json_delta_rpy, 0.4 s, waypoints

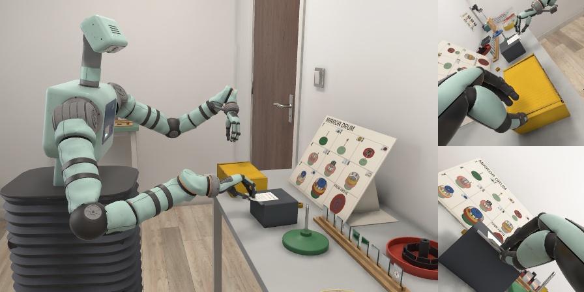R 561 -234 84, 69 14 -72, 70 14 70, 0, tips 13 34 104, 18 46 106, 3 47 105. L 552 214 160, -16 -15 -97, -38 92 -8, 22, tips 13 -22 104, 17 -56 105, 3 -56 105. Base. Camera 383 -1323 515, 8 97 -24, 100 -8 0

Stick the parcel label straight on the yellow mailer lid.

{"right": {"position": {"x": -0.4, "y": -0.5, "z": 3.4}, "rotation": {"roll": 0.0, "pitch": 0.3, "yaw": 0.0}, "thumb": {"thumb_x": 1.0, "thumb_y": 9.3, "thumb_z": -3.2}, "index": {"index_x": -1.0, "index_y": -9.9, "index_z": -3.8}, "middle": {"middle_x": 0.6, "middle_y": -4.5, "middle_z": -2.0}}, "left": {"position": {"x": 1.3, "y": -1.1, "z": -0.5}, "thumb": {"thumb_x": 0.1, "thumb_y": 0.2, "thumb_z": 0.0}, "index": {"index_x": 0.0, "index_y": -0.1, "index_z": 0.0}, "middle": {"middle_x": 0.0, "middle_y": 0.4, "middle_z": -0.1}}, "base": {"forward": -0.1, "left": 0.0, "turn_left": 0.0}}
